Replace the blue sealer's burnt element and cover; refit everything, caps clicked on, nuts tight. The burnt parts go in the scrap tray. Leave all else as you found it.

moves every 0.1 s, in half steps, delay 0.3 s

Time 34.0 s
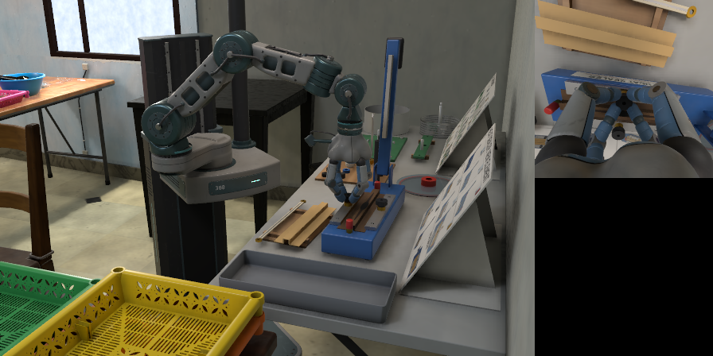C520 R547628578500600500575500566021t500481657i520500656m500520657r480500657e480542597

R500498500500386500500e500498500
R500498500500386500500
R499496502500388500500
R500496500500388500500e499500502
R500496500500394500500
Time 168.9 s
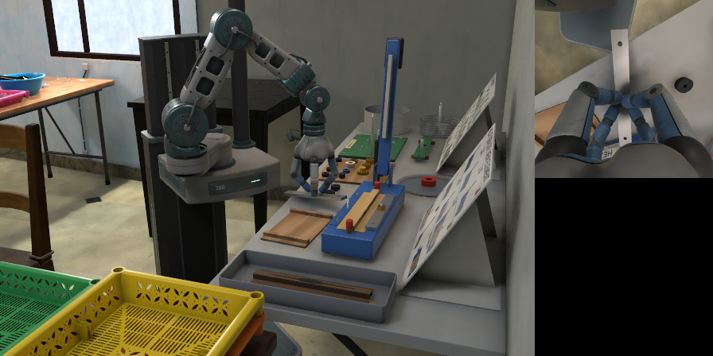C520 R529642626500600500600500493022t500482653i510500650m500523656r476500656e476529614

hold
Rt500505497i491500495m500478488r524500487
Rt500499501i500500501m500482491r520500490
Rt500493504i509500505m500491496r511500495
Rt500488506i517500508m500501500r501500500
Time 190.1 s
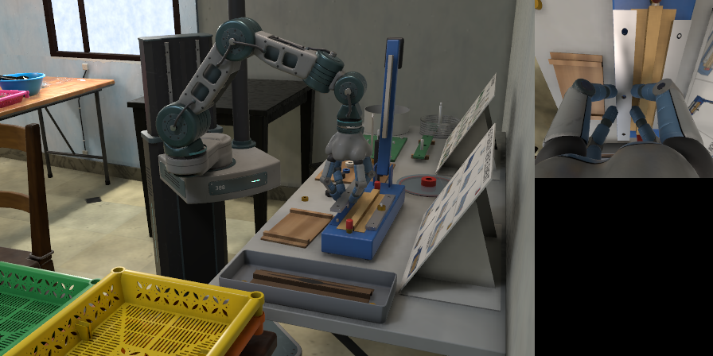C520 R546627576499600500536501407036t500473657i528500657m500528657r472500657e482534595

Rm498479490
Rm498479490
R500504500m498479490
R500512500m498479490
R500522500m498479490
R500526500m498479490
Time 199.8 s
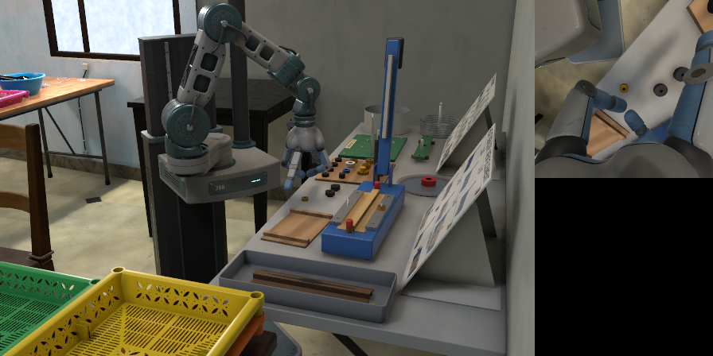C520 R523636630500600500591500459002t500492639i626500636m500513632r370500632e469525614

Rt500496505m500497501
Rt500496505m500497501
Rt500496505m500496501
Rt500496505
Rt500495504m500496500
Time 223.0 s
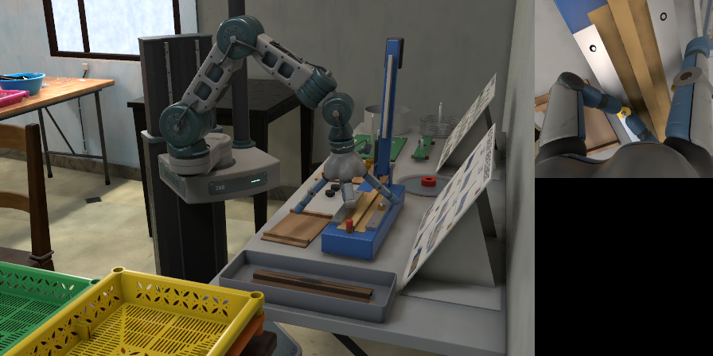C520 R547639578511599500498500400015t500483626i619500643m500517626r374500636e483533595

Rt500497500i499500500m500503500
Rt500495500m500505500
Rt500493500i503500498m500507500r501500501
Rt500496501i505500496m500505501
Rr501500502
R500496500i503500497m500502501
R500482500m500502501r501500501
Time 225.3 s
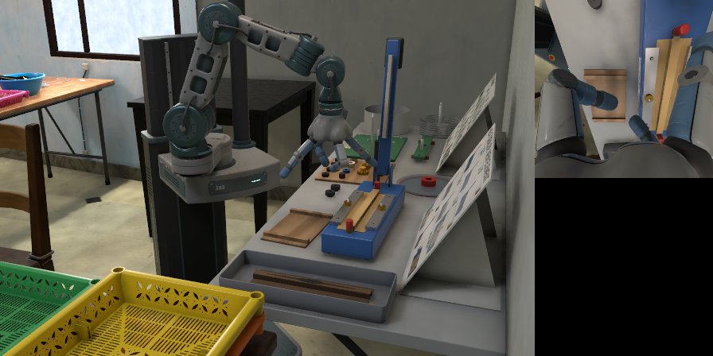C520 R536619591500600500531500405030t500476627i624500638m500524628r376500638e471525602

Rt500443525i474500517m500557526r526500517
Rt500451511i477500513m500549513r523500513
hold
Rt500487498m500517498r507500503
Rm500509498
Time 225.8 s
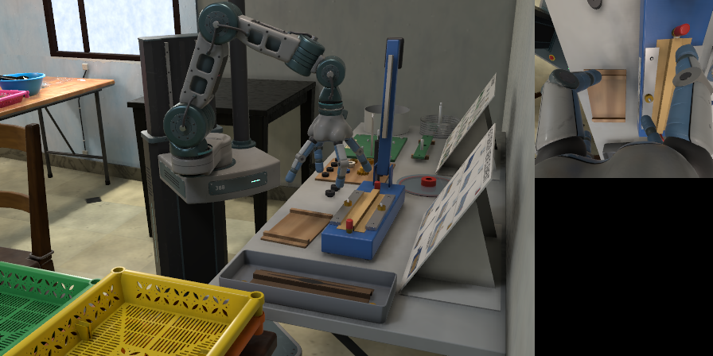C520 R536619591500600500531500405138t500420660i600500655m500577660r399500654e471525602

hold
R501498507500498500500t500511499i487500500m500490499r513500500
R505494522500494500500
R507490541500482500500t500510499i489500499m500489499r511500499
R511492556500466500500t500511500i490500500m500489500r511500500
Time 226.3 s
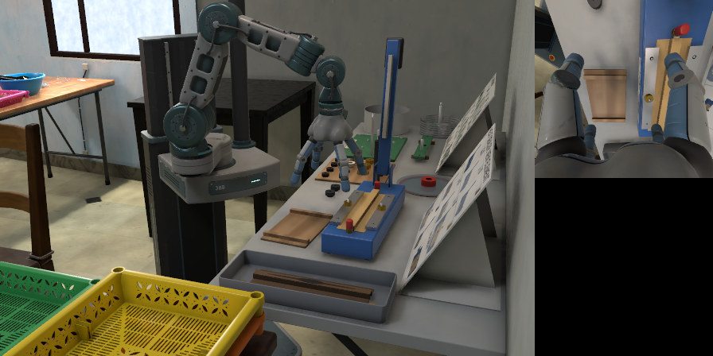C520 R536619592500600500532500405161t500410658i591500658m500591658r409500658e471525602

R513496566500452500500t500513500i489500500m500488500r512500500
R515498571500442500500t500512500i488500500m500488500r513500500
R515498571500438500500t500512500i489500500m500489500r512500500
R513498570500436500500t500512500i489500500m500488500r512500500
R513500570502436501500t500512500i489500500m500488500r512500500
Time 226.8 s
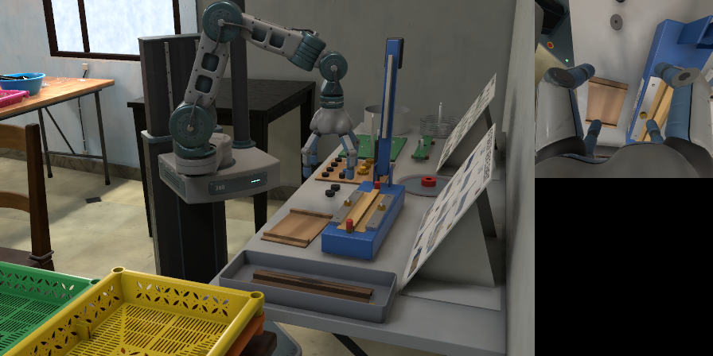C520 R539618607500600500562500422123t500430657i572500658m500572658r428500657e473524606

R513500570502438501500t500512500i489500500m500488500r512500500
R514502569500438500500t500512500i489500500m500488500r512500500
R514504569500438500500t500512500i488500500m500488500r512500500
R513506570500438500500t500512500i488500500m500488500r512500500
R513510570500436500500t500512500i488500500m500488500r512500500
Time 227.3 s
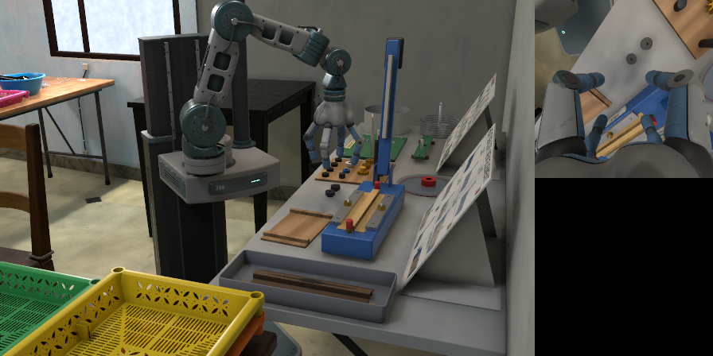C520 R543618625500600500595500469087t500449658i556500658m500555658r446500658e478524611

R514516569503440499500t500512500i487500500m500487500r512500500
R514524564502446501500t500507500i487500500m500487500r512500500
R510530549500458500500t500505500i487500500m500489500r510500500e527516526
R505534531500476500500t500503500i494500500m500494500r505500500
R500526513501492498500i498500499m500498499r502500499
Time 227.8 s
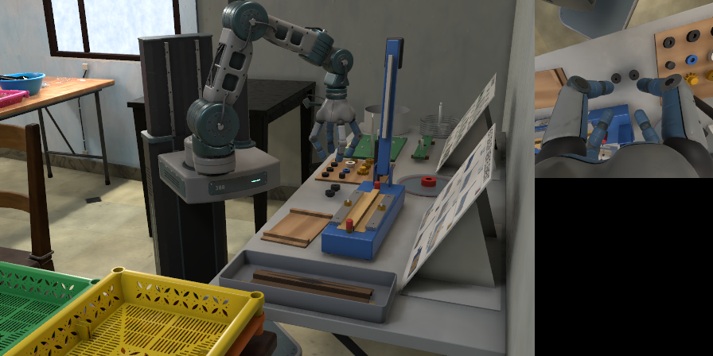C520 R547621644500600500597500525051t500467658i538500658m500537658r464500658e487526617

R502512505501498498500t500505499i494500498m500493498r506500498
Rt500501500i498500500m500499500r502500500
hold
hold
hold
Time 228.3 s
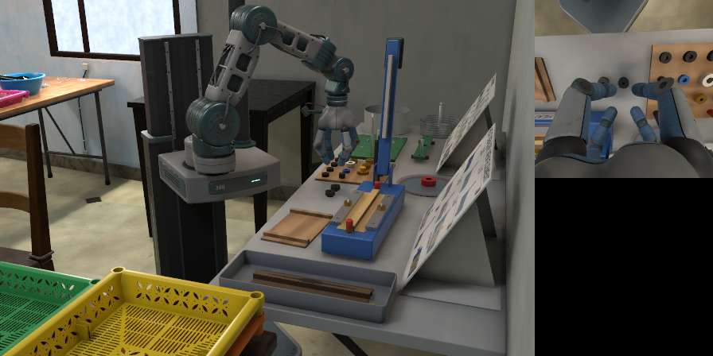C520 R548627648500600500593500536037t500472657i529500657m500528657r472500657e490528620

R498514499
R498528499
R500546500
R501556498
R501552498
R500536500
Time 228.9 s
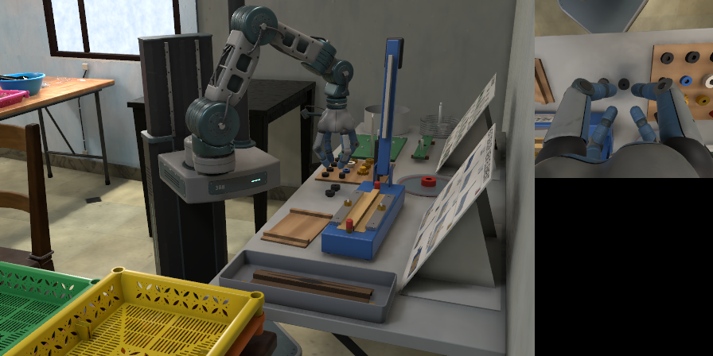C520 R547631648500600500593500536040t500471658i530500658m500529658r471500657e492529621

R499518502
hold
hold
hold
R500514500
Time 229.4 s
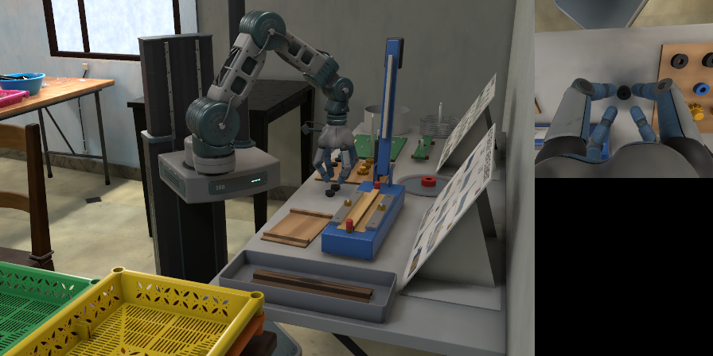C520 R547641648500600500593500536040t500471658i530500658m500530658r471500657e496532623

R500528500
R498534499
R498532499
R498520499
hold
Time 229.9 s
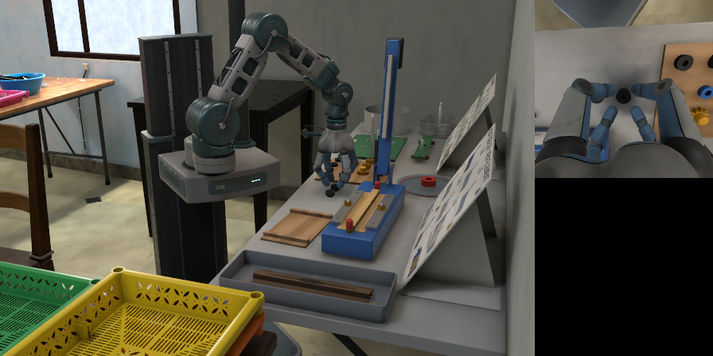C520 R547645648500600500593500536040t500471658i530500658m500530658r471500657e498533624

hold
Rt500505500i495500500m500495500r505500500
R500500500
Rt500505500i494500500m500495500r505500500
Rt500505500i494500500m500495500r505500500
Rt500505500i495500500m500495500r505500500
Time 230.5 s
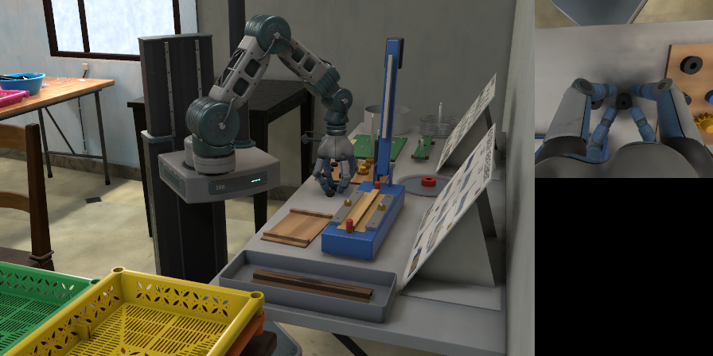C520 R547648648500600500593500536036t500473658i528500658m500528658r473500657e499534624

Rt500505500i494500500m500495500r505500500
Rt500501500i499500500m500499500r501500500
Rt500508496i488500494m500488494r511500494
Rt500515491i478500487m500477487r522500487
Rt500520489i470500482m500470482r529500482
hold
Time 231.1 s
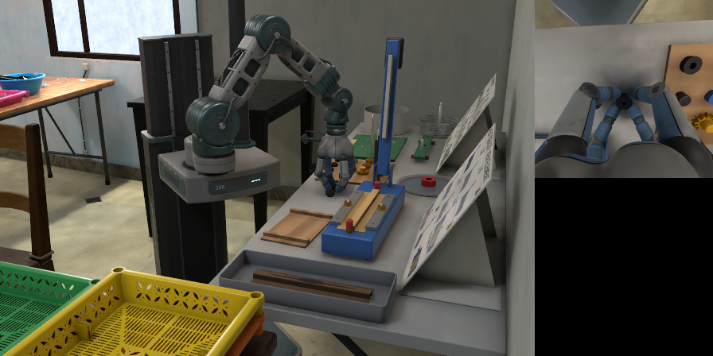C520 R547648648500600500593500536025t500479658i521500658m500522658r478500658e499534624

Ri472500483
Rt500518491
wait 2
R500482500
R502462496500498500500
R505440480500486500500
R509428458500470500500
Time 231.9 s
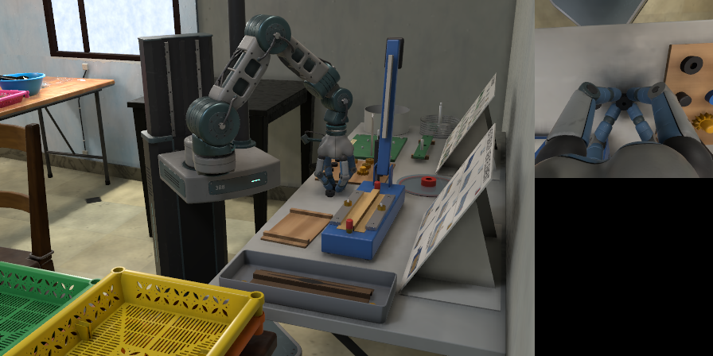C520 R547648648500600500593500536021t500481657i520500657m500521657r480500657e498534624

R516434428500446500500
R522450406499424502500
R524466397499414502500
R526476393500412500500
R525484390500410500500
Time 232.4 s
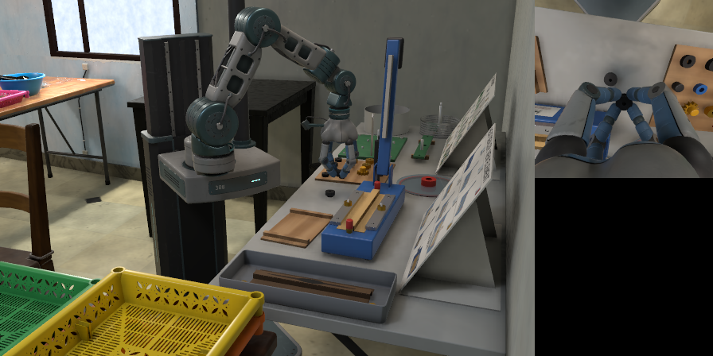C520 R550632637501600500579499562021t500481657i520500657m500521657r480500657e491528615

R528490389498410499500e508514464
R528494389498410499500e511520463
R525494390498410499500
R525496390498412499500
R527500391498414499500
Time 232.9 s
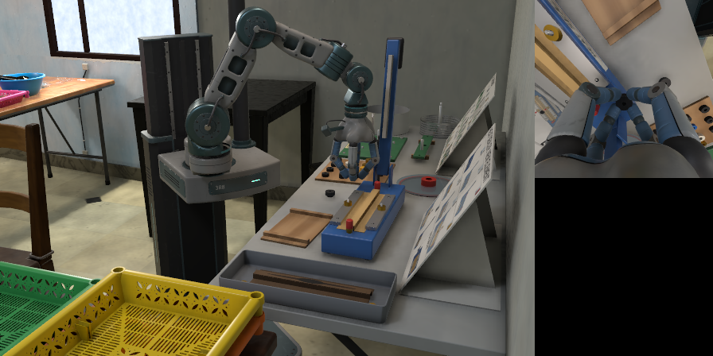C520 R557627608500600501509499600021t500481657i520500657m500521657r480500657e492530605

R525500395498424499500
R524500403498438499500
R517500426498462499500
R512500450498482499500
R507500477
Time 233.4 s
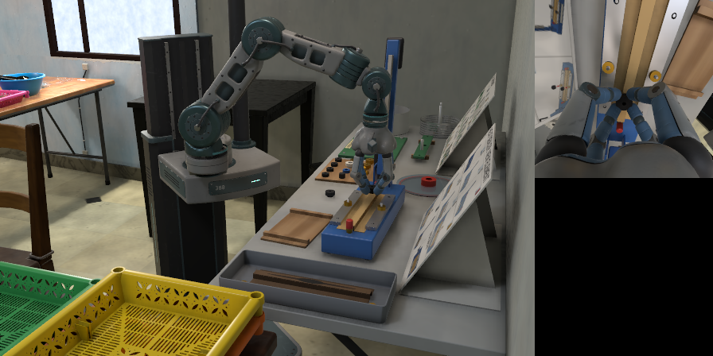C520 R564626579500600500438499579021t500481657i520500657m500521657r480500657e499536594

R502500492
hold
hold
R502502501500488500500
R502504501500476500500
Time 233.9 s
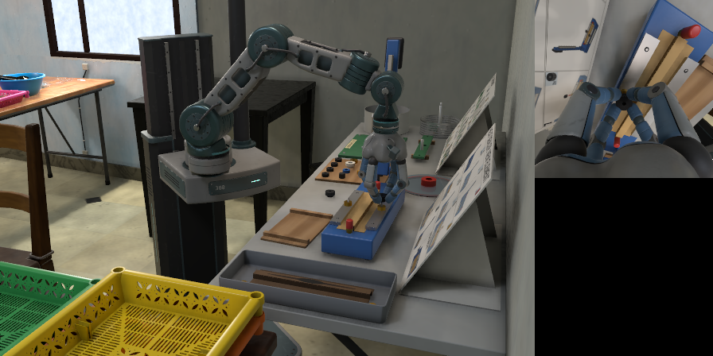C520 R566626569500600500428500570021t500481657i520500657m500521657r480500657e501538591

R500512500500482500500
R497518501
hold
R500504500t500517491m500471482r527501484
hold
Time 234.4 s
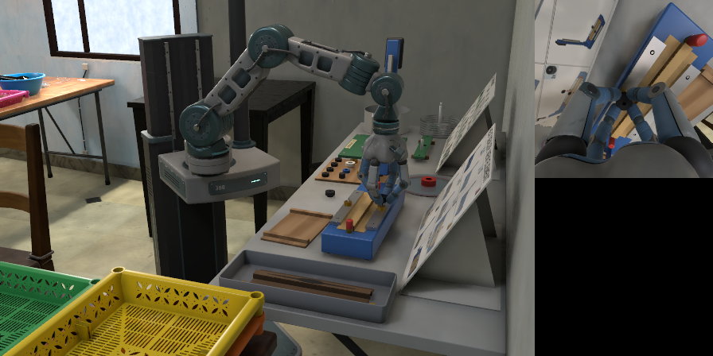C520 R566628570500600500421500561021t500481657i520500657m500521657r480500657e502539591

hold
R500500500500516500500t500521488i467501478m500466478r532501480
R500500500500528500500i466501477m500465477r533501479
R500500500501528498500t500522487m500465476
R500500500501526498500i466501477
R500500500500556500500i466501477
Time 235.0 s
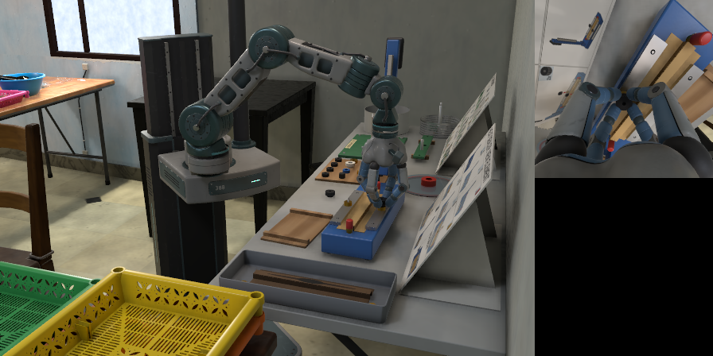C520 R566629570500600500426500567021t500481657i519500657m500520657r480500657e502538591

R500500500500590500500i466501477r533501478
R500500500500608500500
R500500500500612500500e503502499
R502500501500614500500
R502500501500614500500
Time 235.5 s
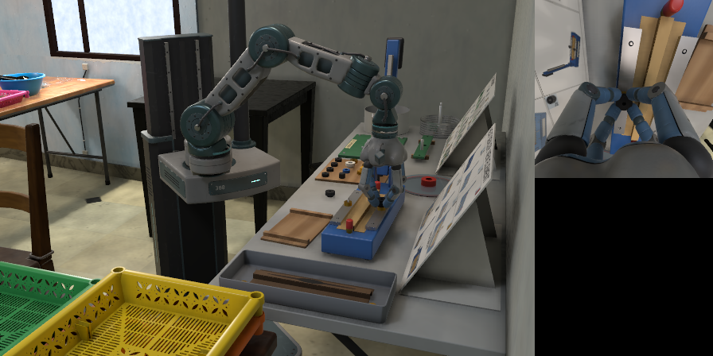C520 R566629570500600500471500596021t500481656i519500657m500520657r480500657e502537591

R502502501500614500500
R502500501500612500500
R502500501500612500500
R503502499500612500500
R503502499500612500500
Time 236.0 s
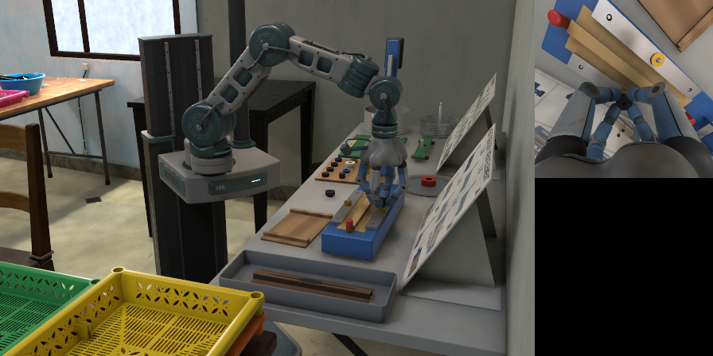C520 R566629570500600500569500573021t500481656i519500657m500520657r480500656e502537592

R501500498500614500500e501502498
R501500498500614500500
R501502498500612500500
R501502498500612500500
R501500498500614500500
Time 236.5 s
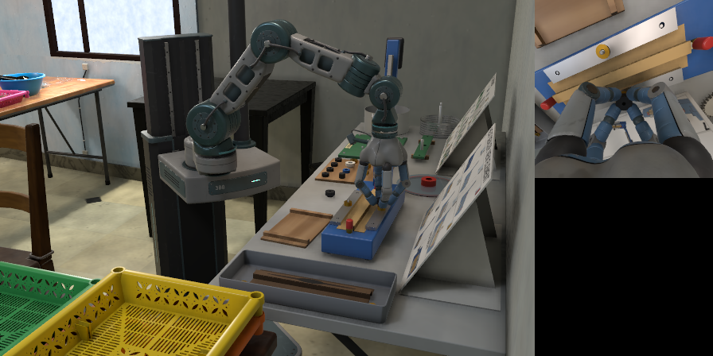C520 R566629570500600500597500477021t500481657i519500657m500520657r480500656e503536592

R501502498500614500500
R501502498500614500500
R501502498500614500500
R501502498500612500500
R501502498500612500500
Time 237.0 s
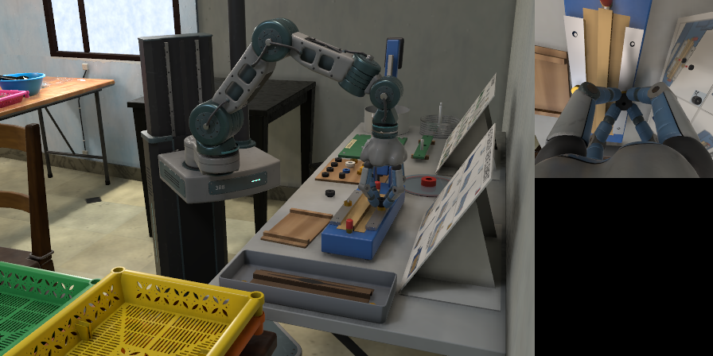C520 R566629570500600500530500404021t500481657i519500657m500520657r480500657e504534593

R500502500500614500500e499500502
R500502500500614500500
R498502499500612500500
R500502500500612500500
R500502500500606500500
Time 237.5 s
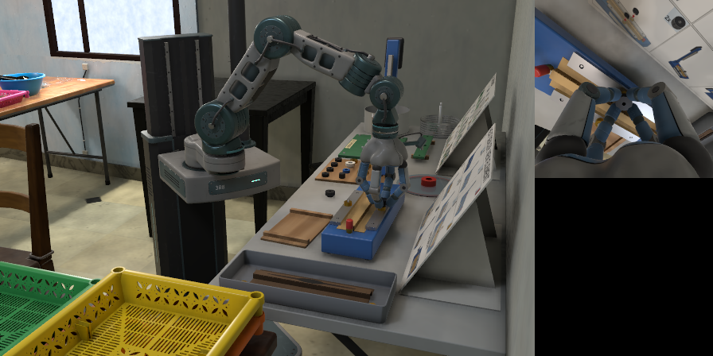C520 R566629570500600500432500427021t500481656i519500657m500520657r480500657e505533594

R500502500500566500500
R500502500500524500500
hold
hold
R500502500500496500500t500516491i473501484m500473483r526501485
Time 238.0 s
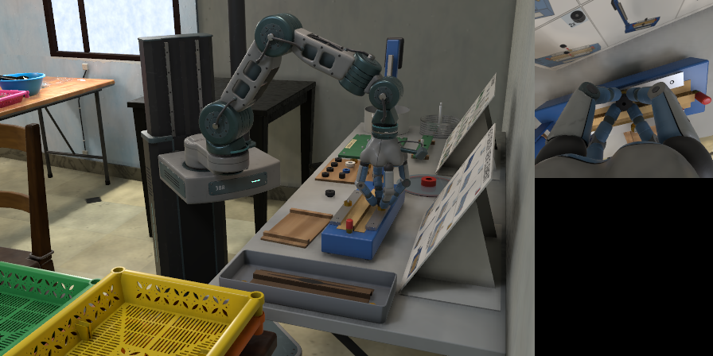C520 R566629570500600500400500499021t500481656i519500657m500520657r480500657e506532595

R500502500500492500500t500506498i490500496m500490496r509500496
R500502500500478500500t500499500i501500500m500501500r499500500
R500502500500462500500t500497500i503500500m500503500r497500500
R500502500500430500500t500495500i505500500m500505500r495500500
R500502500500402500500t500492500i508500500m500508500r492500500
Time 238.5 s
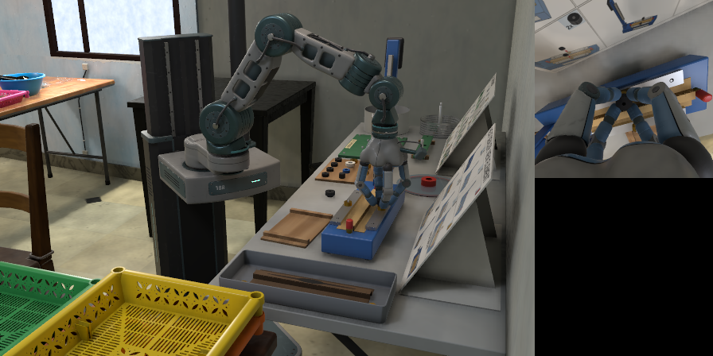C520 R566629570500600500400500496022t500480657i520500657m500521657r479500657e506532595

R498500499500388500500t500493500i508500500
R499498502500386500500i505500500m500504500r496500500
R500498500500388500500m500501500
R500500500500388500500e493510492
R500500500500386500500
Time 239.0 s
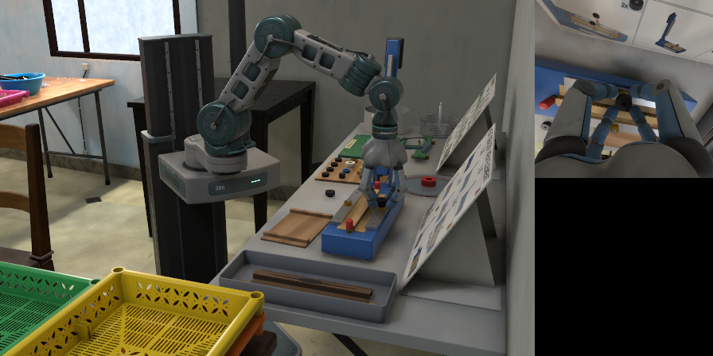C520 R566629570500600500432500427039t500471657i529500657m500529657r471500657e505533594

R498500499500386500500
R500500500500388500500
R500500500500388500500
R500500500500388500500
R500500500500388500500
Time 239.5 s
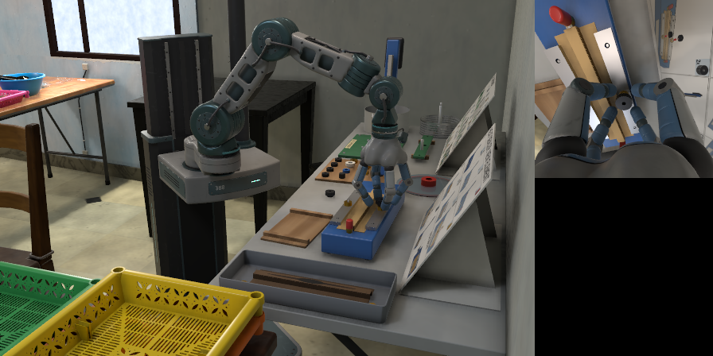C520 R566629570500600500529500404041t500470657i530500657m500530657r470500657e504535593

R500500500500388500500
R500498500500386500500
R500500500500386500500
R500500500500388500500
R500500500500388500500e497510496
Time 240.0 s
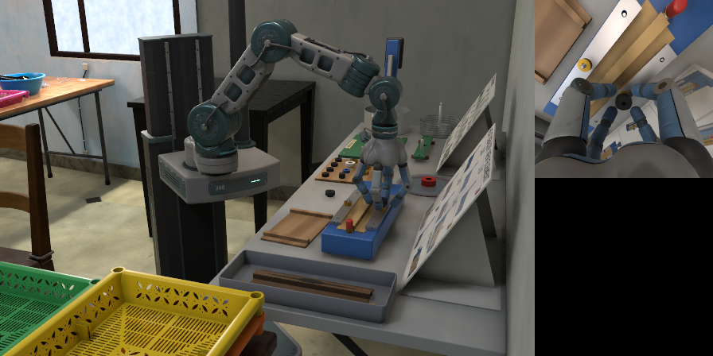C520 R566629570500600500597500476041t500470657i530500657m500530657r470500657e503536592

R500498500500388500500
R500500500500388500500
R502500501498388499500
R500500500498386499500
R498498499500388500500
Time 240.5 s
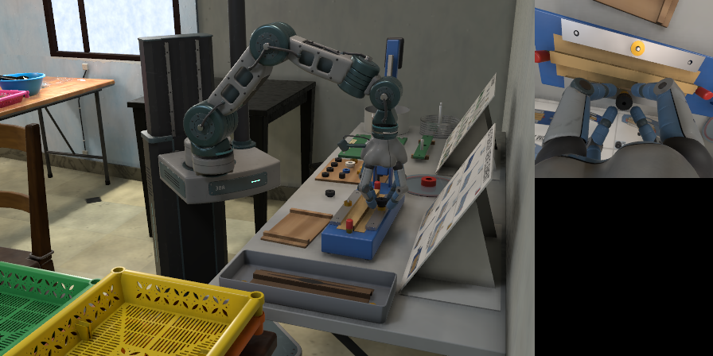C520 R566629570500600501569500572041t500470657i530500657m500530657r470500657e502537591

R500500500500388500500
R502500501500388500500
R500500500500388500500
R498500499500394500500e495508497
R498500499500432500500
